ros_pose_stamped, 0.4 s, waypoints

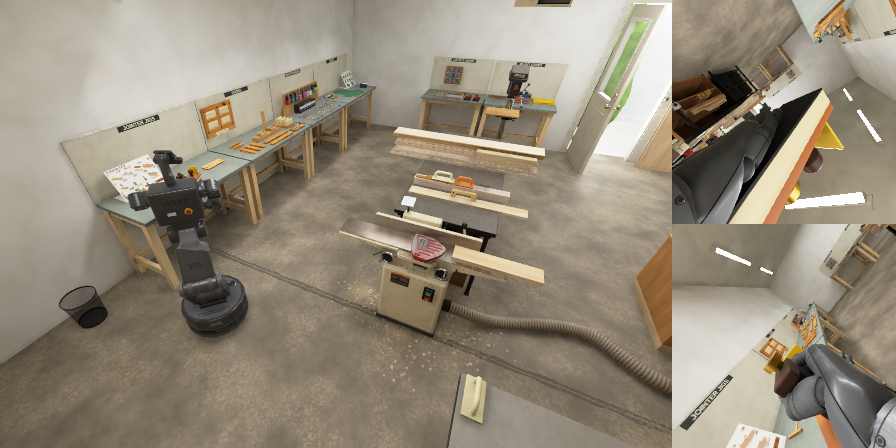R 495 31 1161, 88 44 15, 44 -90 7, 0, tips 17 48 116, 21 53 124, 5 36 119, -11 42 119, -27 55 108. L 582 -48 1098, 19 -43 88, -36 81 47, 28, tips 51 -106 74, 27 -143 97, 4 -153 102, -18 -145 98, -40 -122 85. Base. Camera -1993 -396 2289, 76 -28 -59, -35 -94 -1
right_pose: {position: {x: 0.4954, y: 0.0310, z: 1.1613}, orientation: {x: -0.627, y: -0.172, z: -0.745, w: 0.148}}
right_gripper: {position: 0.0000}
right_thumb: {thumb_x: 0.0168, thumb_y: 0.0484, thumb_z: 0.1163}
right_index: {index_x: 0.0212, index_y: 0.0530, index_z: 0.1241}
right_middle: {middle_x: 0.0051, middle_y: 0.0357, middle_z: 0.1186}
right_ring: {ring_x: -0.0107, ring_y: 0.0416, ring_z: 0.1185}
right_little: {little_x: -0.0274, little_y: 0.0547, little_z: 0.1084}
left_pose: {position: {x: 0.5818, y: -0.0483, z: 1.0980}, orientation: {x: 0.235, y: 0.051, z: 0.203, w: 0.949}}
left_gripper: {position: 0.0276}
left_thumb: {thumb_x: 0.0508, thumb_y: -0.1057, thumb_z: 0.0743}
left_index: {index_x: 0.0265, index_y: -0.1434, index_z: 0.0966}
left_middle: {middle_x: 0.0041, middle_y: -0.1531, middle_z: 0.1016}
left_ring: {ring_x: -0.0178, ring_y: -0.1451, ring_z: 0.0977}
left_little: {little_x: -0.0396, little_y: -0.1225, little_z: 0.0853}
base: {forward: 0.0000, left: 0.0000, turn_left: 0.000}

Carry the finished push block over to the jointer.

right_pose: {position: {x: 0.4956, y: 0.0321, z: 1.1624}, orientation: {x: -0.630, y: -0.174, z: -0.741, w: 0.150}}
right_thumb: {thumb_x: 0.0224, thumb_y: 0.0786, thumb_z: 0.0970}
right_index: {index_x: 0.0185, index_y: 0.0248, index_z: 0.1088}
right_middle: {middle_x: 0.0051, middle_y: 0.0335, middle_z: 0.1174}
right_ring: {ring_x: -0.0107, ring_y: 0.0412, ring_z: 0.1183}
right_little: {little_x: -0.0270, little_y: 0.0536, little_z: 0.1083}
left_pose: {position: {x: 0.5811, y: -0.0490, z: 1.1013}, orientation: {x: 0.238, y: 0.050, z: 0.204, w: 0.948}}
left_gripper: {position: 0.0288}
left_thumb: {thumb_x: 0.0517, thumb_y: -0.1044, thumb_z: 0.0751}
left_index: {index_x: 0.0264, index_y: -0.1436, index_z: 0.0965}
left_ring: {ring_x: -0.0177, ring_y: -0.1452, ring_z: 0.0978}
left_little: {little_x: -0.0395, little_y: -0.1220, little_z: 0.0855}
base: {forward: 0.0000, left: -0.0015, turn_left: -0.001}
